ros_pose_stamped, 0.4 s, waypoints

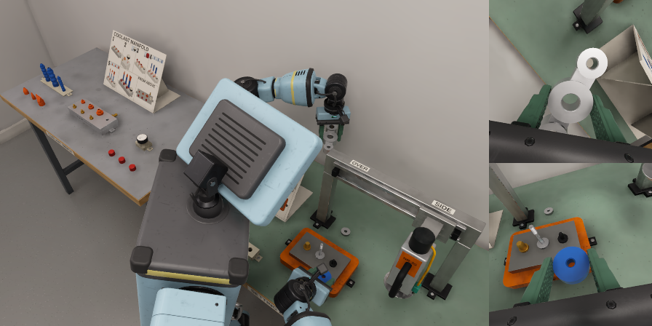R 337 33 145, 51 63 -59, 78 -62 0, 47. L 392 524 268, 1 -10 -100, -100 -6 -1, 54. Base. Camera 164 -580 1248, -6 70 -71, 100 5 -3
right_pose: {position: {x: 0.3370, y: 0.0334, z: 0.1446}, orientation: {x: -0.803, y: -0.387, z: -0.409, w: 0.196}}
right_gripper: {position: 0.0465}
left_pose: {position: {x: 0.3919, y: 0.5243, z: 0.2678}, orientation: {x: 0.727, y: -0.685, z: 0.037, w: 0.031}}
left_gripper: {position: 0.0535}
base: {forward: 0.0000, left: 0.0000, turn_left: 0.000}

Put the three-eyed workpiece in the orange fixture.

right_pose: {position: {x: 0.3368, y: 0.0332, z: 0.1447}, orientation: {x: -0.803, y: -0.387, z: -0.409, w: 0.196}}
right_gripper: {position: 0.0365}
left_pose: {position: {x: 0.3242, y: 0.4873, z: 0.3339}, orientation: {x: 0.807, y: -0.588, z: 0.044, w: 0.028}}
left_gripper: {position: 0.0435}
base: {forward: -0.0001, left: -0.0001, turn_left: 0.000}
